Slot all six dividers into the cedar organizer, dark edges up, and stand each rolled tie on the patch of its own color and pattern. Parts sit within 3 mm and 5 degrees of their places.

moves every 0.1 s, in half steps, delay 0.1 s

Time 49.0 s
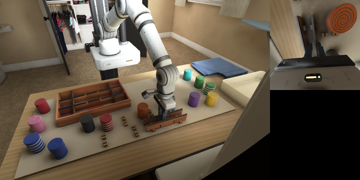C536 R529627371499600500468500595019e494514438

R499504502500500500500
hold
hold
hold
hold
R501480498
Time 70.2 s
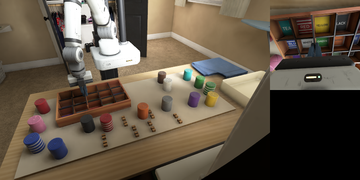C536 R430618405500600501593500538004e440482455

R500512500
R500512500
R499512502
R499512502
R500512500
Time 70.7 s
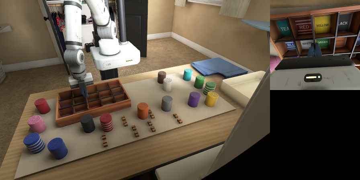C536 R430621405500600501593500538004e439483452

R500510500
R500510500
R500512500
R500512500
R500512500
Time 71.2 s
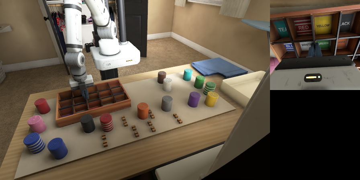C536 R430624406500600501593500538004e439485450

R500510500
R500508500
hold
hold
R500500500500500500515
hold
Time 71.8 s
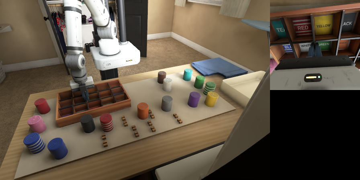C536 R430627405500600501593500538004e439486449

hold
R500496500500500500540
R502478501500500500540
R506454500500502500540
R527432501500504500537
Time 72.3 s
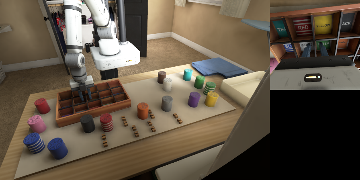C536 R430624405500600501593500538035e439485450

R553422499500506500500
R581430497500508500500
R597448499500512500500
R606466497500514500500
R611478497501514498500
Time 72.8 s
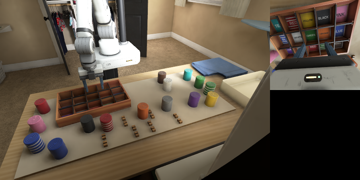C536 R447608405499600501595500530068e448476461

R613486497501512498500
R613492497501512498500
R615498496500514500500
R615500496500514500500
R614500498501514498500
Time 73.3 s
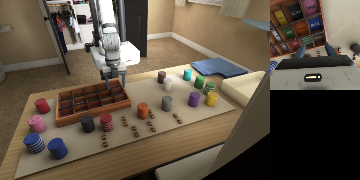C536 R476605404499600501598501519068e462476463

R613500497499514497500
R613500496499514497500
R615500496501514498500
R614500498501512498500
R613500497500512500500
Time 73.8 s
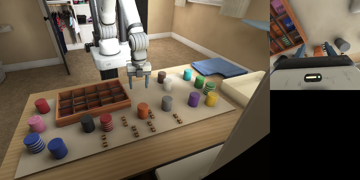C536 R506605403500600501600500507068e476480462

R613500497500514500500
R615500496501514498500
R615500496499514497500
R613500496498514499500
R613500497500514500500
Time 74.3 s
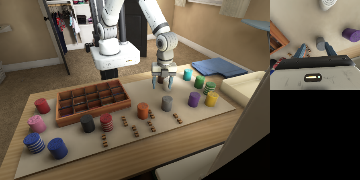C536 R535605401500600501600500495068e490487460

R614500498501512498500
R615502496501512498500
R613504497501514498500
R609514496500514500500
R598524497498512499500
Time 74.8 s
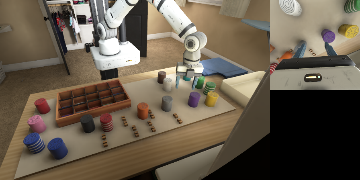C536 R564606400500600501598501482068e506499458

R570536498
R538540500499504497500
R513526500501502498500
R504510499
hold
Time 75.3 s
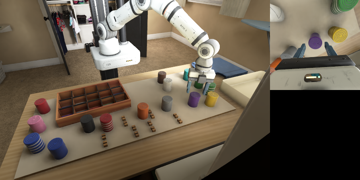C536 R576613400500600501597500478068e516512456

hold
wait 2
R500512500
R500526500
R500532500
R500530500
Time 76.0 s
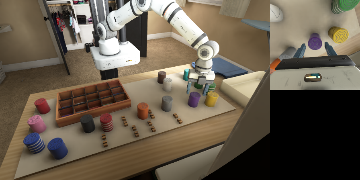C536 R576616400500600501597500478068e516514455

R500520500
R500512500500500500478
R500504500
hold
R500502500
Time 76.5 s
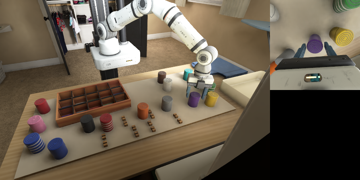C536 R577620400500600501597500478061e517516455

hold
hold
R500502500500500500492
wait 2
R500478500
R496452499
R482420496
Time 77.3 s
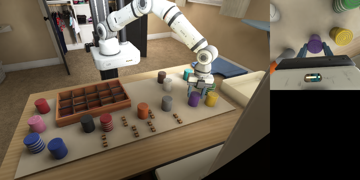C536 R577618400500600501597500478053e517516455

R463408496
R438410490
R416426487
R400446484
R392460483
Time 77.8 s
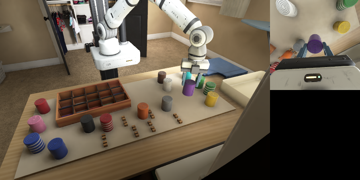C536 R562598397501600501597500478053e507500458

R387472484
R386480483
R386488483
R386492483
R386494483
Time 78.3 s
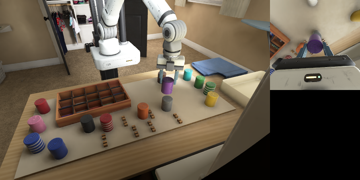C536 R534592393501600501597500478053e490487460

R386498483
R386500483
R386500483
R384498482
R384498482
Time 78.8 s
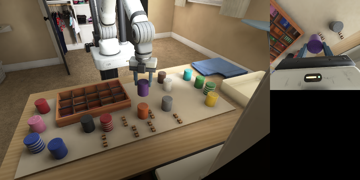C536 R504592389501600501597500478053e476481460

R386500483
R386498483
R386498483
R386500483
R386500483
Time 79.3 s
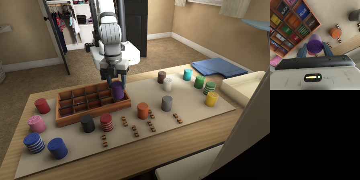C536 R475592385501600501597499478053e463479459

R386500481
R386498481
R386500483
R386500483
R386502483
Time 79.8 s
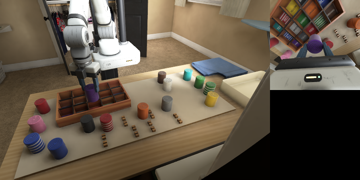C536 R446592381501600501597499478053e450479457

R386508481
R388518482
R398538485
R413560488
R446584491
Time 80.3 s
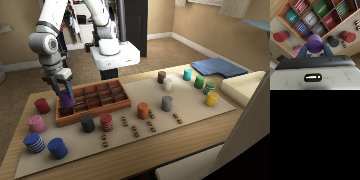C536 R418598377501600501597499478053e437484452

R476596496
R496588499
R500566500
R502540501
R502518501
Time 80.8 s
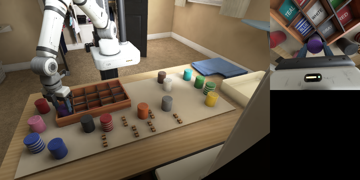C536 R412618376500600501597500478053e431495442

R502506501
hold
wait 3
R500502500500500500515
hold
hold
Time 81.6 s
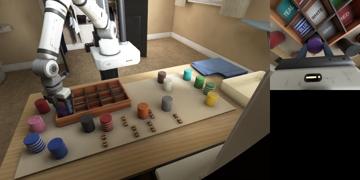C536 R413619376500600501598500478053e431496441

R500496500
R500476500
R497454495
R489436471
R477430444
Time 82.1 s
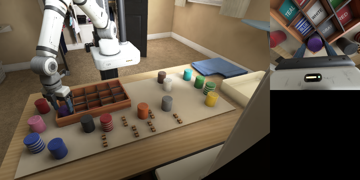C536 R412615376500600501598500478068e431494442

R466446419
R460468404
R456490397
R454504396
R457520401
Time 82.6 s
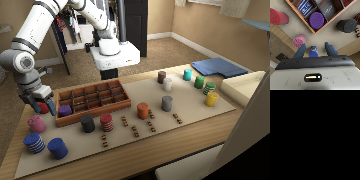C536 R404603356500600501598500478068e428504436

R463532410
R475542437
R486544466
R494528487
hold
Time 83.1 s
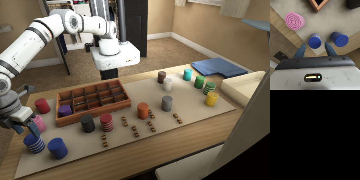C536 R396612338501600502598500478068e423531423

hold
R502498501498500499500
hold
hold
hold
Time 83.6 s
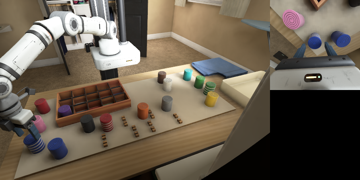C536 R396613337501600500598499478068e423531423

R500512500
R500526500
R500534500
R500530500
R500520500
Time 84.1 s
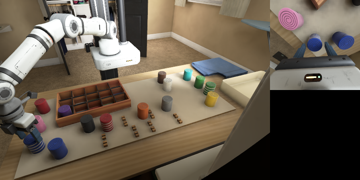C536 R396618337501600500598499478068e422534423

R500512500500500500479
R500506500
hold
R500500500
hold
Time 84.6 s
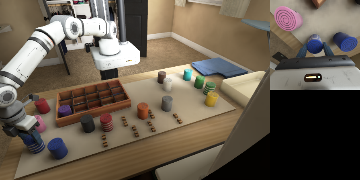C536 R396620337501600500598499478053e422535422

hold
hold
R500500500500500500492
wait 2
R500480500
R499458502
R500426506
R501408515
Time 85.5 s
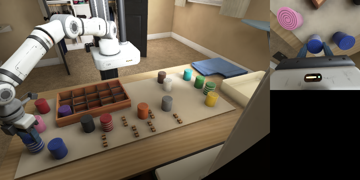C536 R396617337501600500598499478053e423533423

R506402534
R509410554
R513428576
R515446589
R517466601
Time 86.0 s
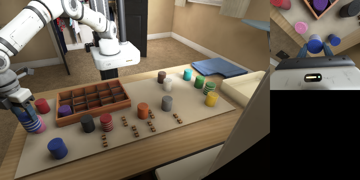C536 R397595347501600500598499478053e425510432

R518480605
R517494607
R517504607
R518516605
R517528601
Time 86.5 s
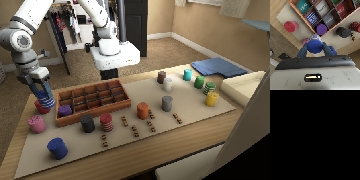C536 R402591373501600500598499478053e429487450

R516550585
R511572567
R506590538
R501594515
R501580503
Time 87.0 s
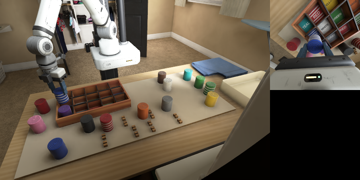C536 R406605393501600500598499478053e429483456

R500560500
R500534500
R500518500
hold
hold
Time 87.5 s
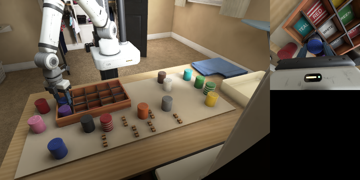C536 R406619393501600501597500478053e427489449

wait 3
R500502500500500500515
R500500500
hold
R500496500
R500478500
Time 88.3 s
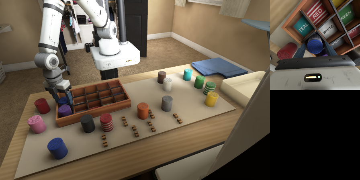C536 R406619393501600500598499478068e427489449

R497458497
R487438481
R475430460
R460444436
R449466420
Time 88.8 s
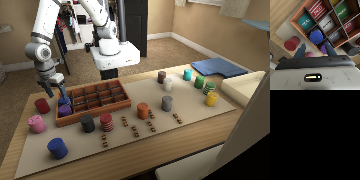C536 R402606388501600500598499478068e427486452

R443488411
R441502411
R446520417
R453534427
R470544452
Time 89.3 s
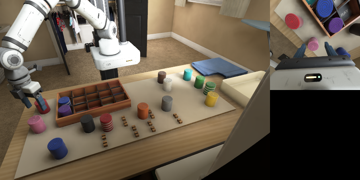C536 R388606366501600501598499478068e420499442

R485542476
R494526492
hold
hold
hold
hold
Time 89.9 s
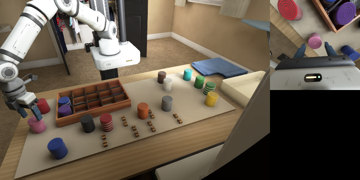C536 R385613361501600500598499478068e417509436

hold
R500514500
R500526500
R500534500
R500530500
R499522502
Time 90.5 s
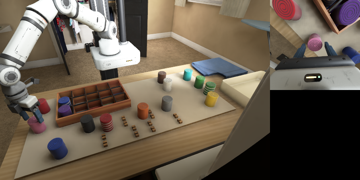C536 R385618361501600500598499478068e417511435

R500512500500500500479
R500504500
R500502500
hold
hold
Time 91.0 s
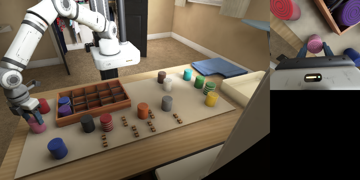C536 R385620361501600500598499478053e416513434

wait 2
R500480500500500500490
R501456503
R509426509
R524412523
R542412539
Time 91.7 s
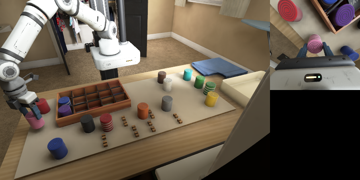C536 R386610363501600500598499478053e417508436

R558424555
R569444565
R573458571
R578472575
R578478575
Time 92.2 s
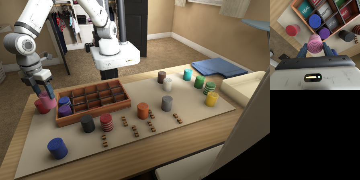C536 R402595377500600500598500478053e427488450

R580484575
R580490577
R582494578
R582496578
R580498577
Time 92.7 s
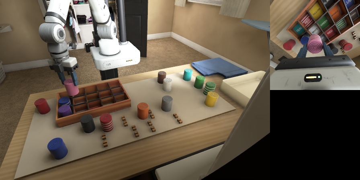C536 R423592396500600500598500478053e438475465

R580500577
R580500577
R582500576
R582498576
R580500577
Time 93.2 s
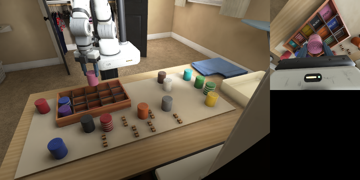C536 R444592416500600500597500478053e448467479

R580506577
R577518574
R566542562
R551566549
R529588527
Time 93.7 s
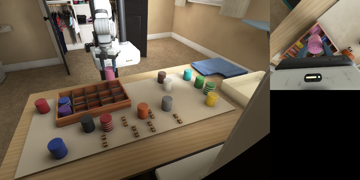C536 R463598433500600500598500478053e454464489

R510596508
R500584500
R498562499
R499536502
R500518500
